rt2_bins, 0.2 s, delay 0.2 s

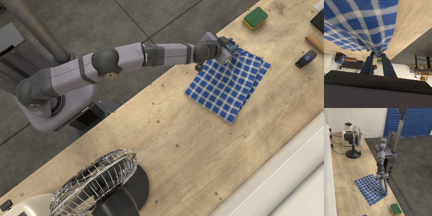R 324 737 42, 3 79 -61, -100 4 0, 29. Camera 536 183 926, -20 16 -97, 63 78 0

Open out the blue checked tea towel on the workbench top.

0 128 128 128 128 128 128 240
